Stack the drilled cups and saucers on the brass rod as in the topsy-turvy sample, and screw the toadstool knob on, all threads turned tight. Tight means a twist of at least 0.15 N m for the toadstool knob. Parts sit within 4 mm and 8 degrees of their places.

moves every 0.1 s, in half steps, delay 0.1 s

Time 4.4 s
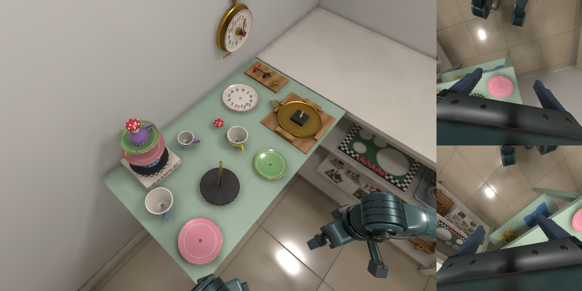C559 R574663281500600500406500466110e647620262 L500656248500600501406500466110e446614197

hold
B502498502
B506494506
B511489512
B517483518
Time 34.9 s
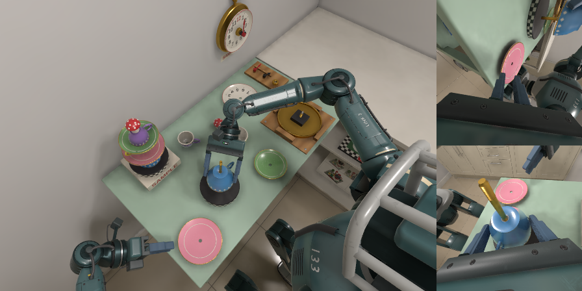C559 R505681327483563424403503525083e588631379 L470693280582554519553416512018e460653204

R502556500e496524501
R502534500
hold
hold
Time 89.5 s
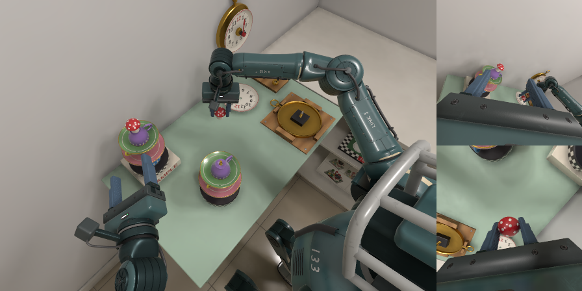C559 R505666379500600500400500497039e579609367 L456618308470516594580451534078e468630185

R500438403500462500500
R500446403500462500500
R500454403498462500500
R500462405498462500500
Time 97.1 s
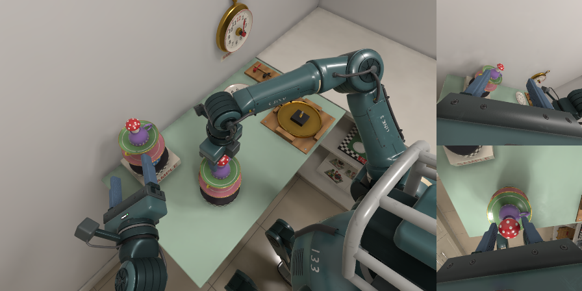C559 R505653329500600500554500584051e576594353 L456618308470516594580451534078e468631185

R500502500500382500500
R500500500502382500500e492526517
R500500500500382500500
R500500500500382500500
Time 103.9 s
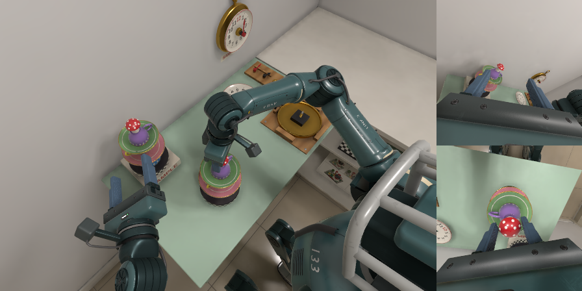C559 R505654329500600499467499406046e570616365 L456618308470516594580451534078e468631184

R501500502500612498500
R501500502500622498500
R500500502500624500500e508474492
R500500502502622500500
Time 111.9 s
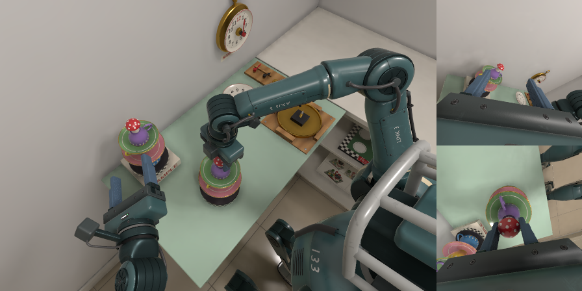C559 R505655329500600500566500425040e578582339 L456618308470516594580451534078e468631185

R500498502500380500500
R502500500500378500500
R500500500502378500500
R500500500502378500500
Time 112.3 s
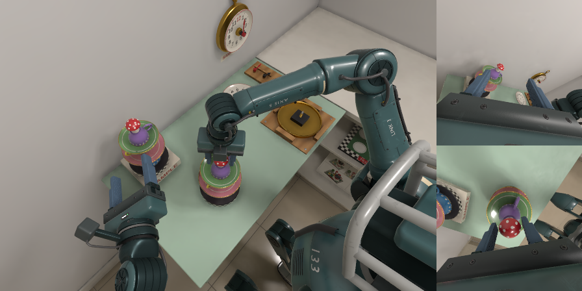C559 R505654329500600499600500502051e577588348 L456618308470516594580451534078e468631185

R500500500500378500500
R500502500500378500500e496528526
R500502502500378502500
R500500500500378500500
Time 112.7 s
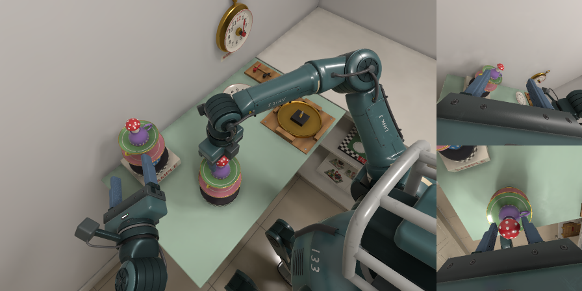C559 R505654329500600500561500579051e576594354 L456618308470516594580451534078e468631184

R500500500500378500500
R500500500500378500500e494526517
R502500500500378500500
R500500500500378500500
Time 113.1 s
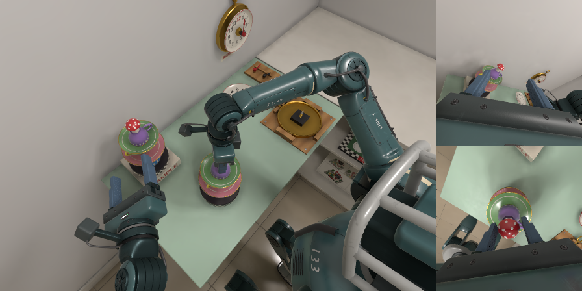C559 R505654329500600500476500597051e574601359 L456618308470516594580451534078e468631184

R500502502500378500500
R500502502500380500500
R500500500500380500500e494520509
R500500500500378500500
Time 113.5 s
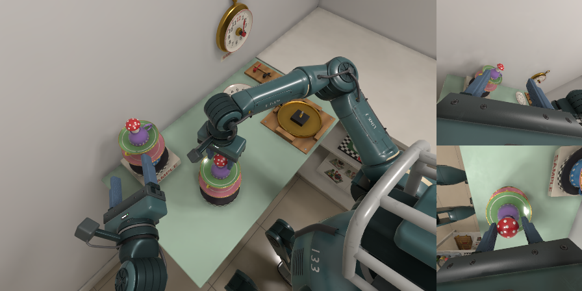C559 R505654329500600500415500552051e572607362 L456618308470516594580451534078e468631185

R500500500500378500500
R500502500500378500500
R500500500500378500500
R500500500500378500500e495518505
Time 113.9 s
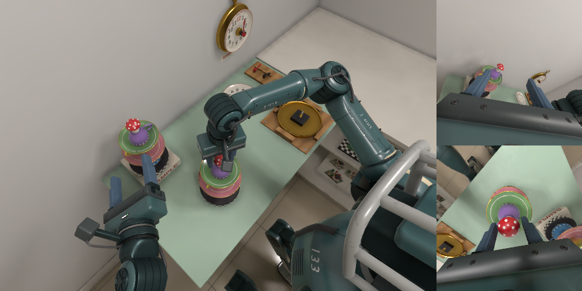C559 R505654329500600500410500456051e571612364 L456618308470516594580451534078e468630184

R500500500500378500500
R500500500500394500485
R500500500500476500500
R500500500500564500500
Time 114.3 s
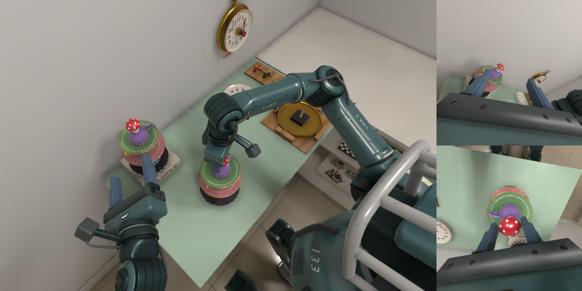C559 R505654329500600499467499406045e569616365 L456618308470516594580451534078e468630184

R500500502500610500500e510474494
R500500502500620500500
R500500502500622498500
R500500502500622498500
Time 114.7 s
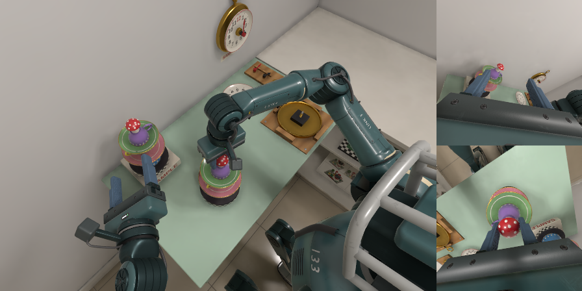C559 R505654329500600499411499455039e571613364 L456618308470516594580451534078e468631185

R500500502500620500500
R498500501500620500500
R498500501500620500500e509470488
R498500501500620500500
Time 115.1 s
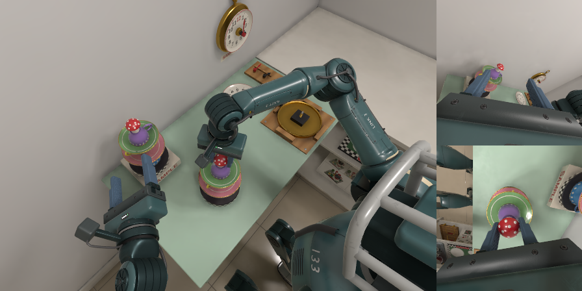C559 R505655329500600499408500540039e572609363 L456618308470516594580451534078e468631185

R498500501500620498500
R496500501500620498500
R496500501500620500500e507468481
R496500501500620500500
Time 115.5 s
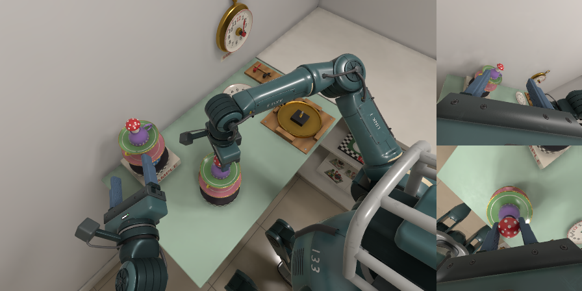C559 R505655329500600499472501596039e574603360 L456618308470516594580451534078e468631185

R495500503500620500500
R495500503502620500500
R495500503502620500500
R495498503500620500500e507466471
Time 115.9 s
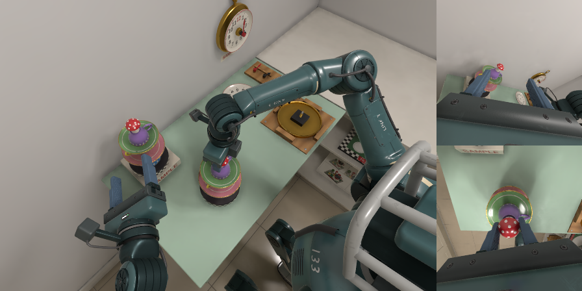C559 R505655328500600499556501583039e575597356 L456618308470516594580451534078e468631185

R495498503500620500500
R497498503502620500500
R497498503502620499500
R497498503500620498500
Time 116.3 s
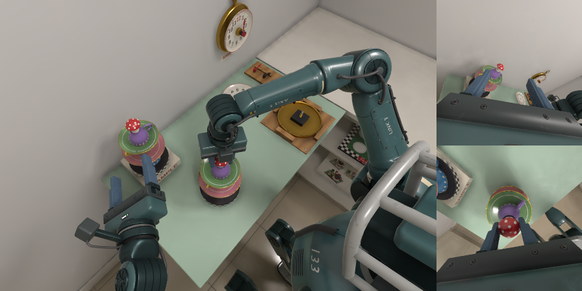C559 R505655328500600499599500510039e577591351 L456618308470516594580451534078e468631185

R497498503500620498500e501468459
R498498501500612498500
R500498502500572500500
R500498502500528500500
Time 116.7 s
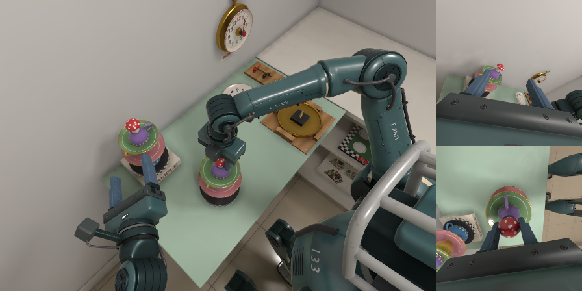C559 R505655329500600499576500435039e577584343 L456618308470516594580451534078e468631185

hold
hold
R500498502500460500512
R500498502500420500500
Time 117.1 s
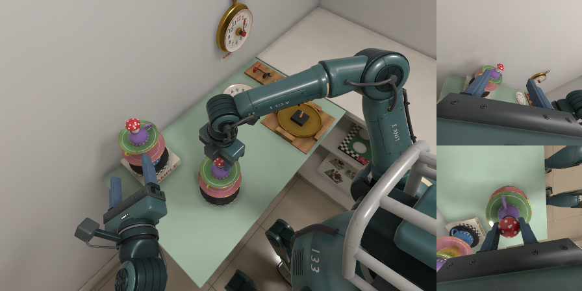C559 R505655329500600499574500433040e578584342 L456618308470516594580451534078e468631185

R500500502500402500500
R500502500502402500500
R500502500502402500500
R500500500500402500500
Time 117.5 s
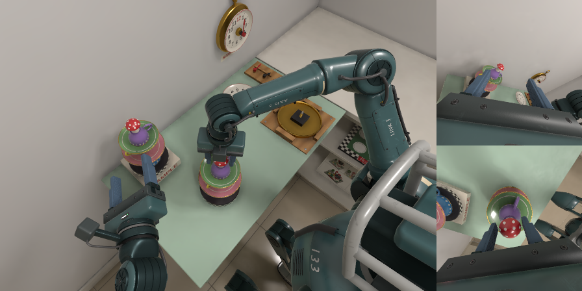C559 R505655329500600500600500497051e577588348 L456618308470516594580451534078e468631185

R500500500500402500500e497522522
R500500500500416500485
R500500500500484500500
R500500500500558500500
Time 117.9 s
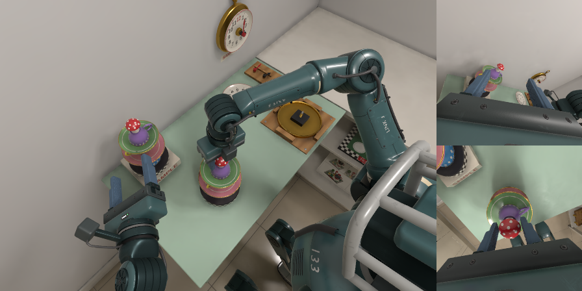C559 R505655329500600500583500556043e576593353 L456618308470516594580451534078e468631185

R500500498500594500500
R499500498500602500500e505470470
R499500498500602500500
R499500498500598500500
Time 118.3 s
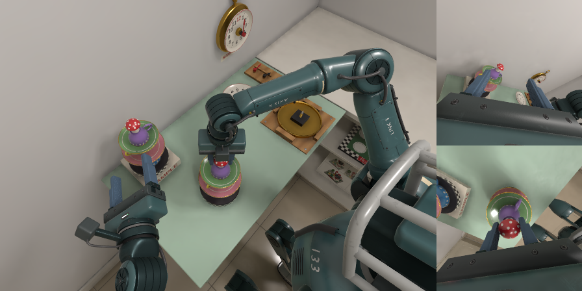C559 R505655329500600500600500493040e577589349 L456618308470516594580451534078e468631185

R497500497498576500500
R500500500500484500500
hold
hold
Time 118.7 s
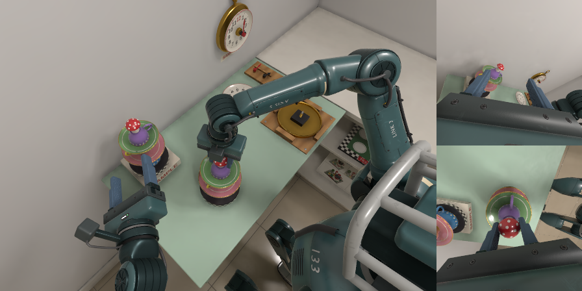C559 R505655329500600500596500472040e577587346 L456618308470516594580451534078e468630184

hold
hold
R500500502500506500500
R500500502500512500500
hold
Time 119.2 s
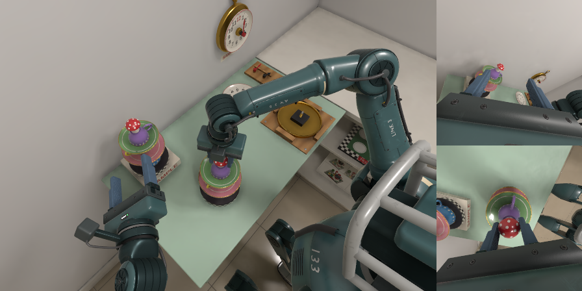C559 R505655329500600500596500472040e577587347 L456618308470516594580451534078e468630184

R500500502502506500500
hold
hold
R500500500500510500500
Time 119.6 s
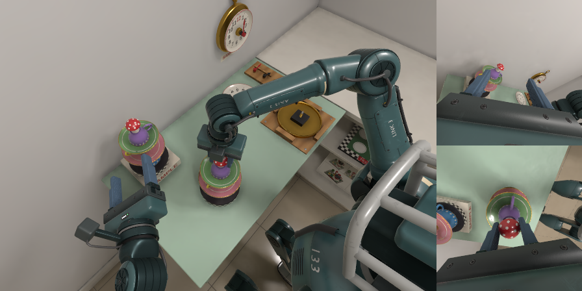C559 R505655329500600500595500468040e577587346 L456618308470516594580451534078e468630184

R500500500500522500500
R498500500500528500500
R498500500500528500500
R498500500500528500500
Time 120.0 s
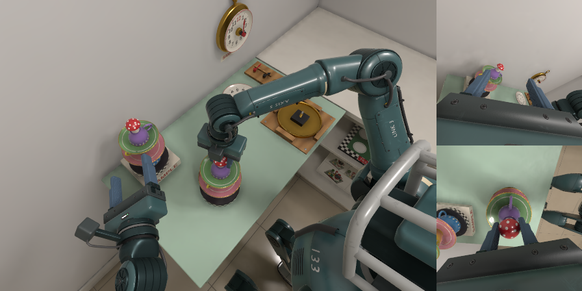C559 R505655329500600501590500457040e577586345 L456618308470516594580451534078e468630185

R498500500500526502500
R498500500500518502500
hold
hold
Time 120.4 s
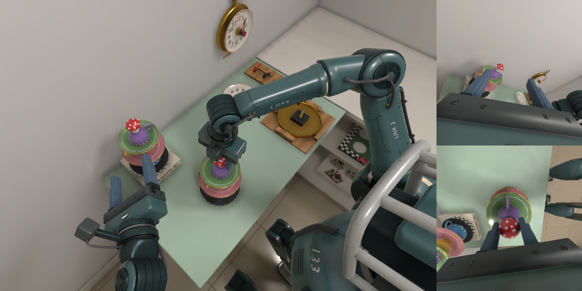C559 R505655329500600500582500443040e578585344 L456618308470516594580451534078e468630184

R500500502500502500530
hold
R500500500
hold
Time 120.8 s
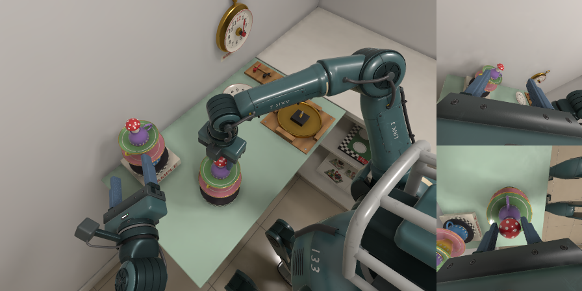C559 R505655329500600500582500442053e578585344 L456618308470516594580451534078e468630184

hold
hold
R500496500
R500476500
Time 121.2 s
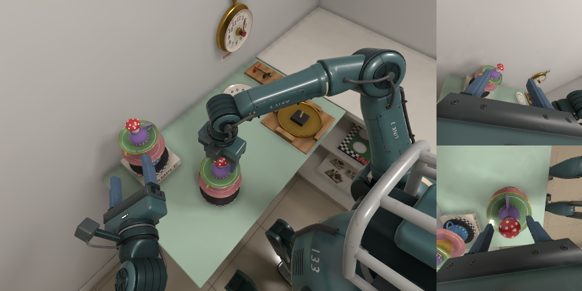C559 R505655329500600500581500442070e578585344 L456618308470516594580451534078e468630184

R500454500
R503440503
R512436509
R534442522
